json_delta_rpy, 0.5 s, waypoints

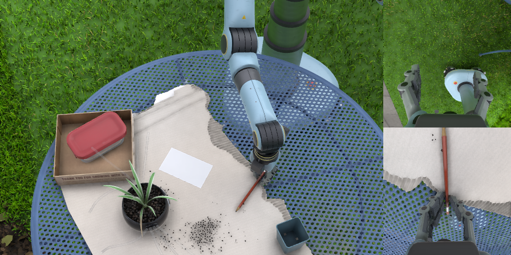R 588 -395 743, 0 0 -100, -84 -55 0, 16. L 501 241 712, 0 0 -100, 0 -100 0, 104. Camera 1201 -826 2207, -49 18 -85, 36 93 -1

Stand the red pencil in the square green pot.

{"right": {"position": {"x": 0.6, "y": 0.1, "z": -0.6}, "rotation": {"roll": 0.0, "pitch": 0.0, "yaw": 0.2}, "grip": 0.00}, "left": {"position": {"x": 0.4, "y": -0.1, "z": 0.1}}}
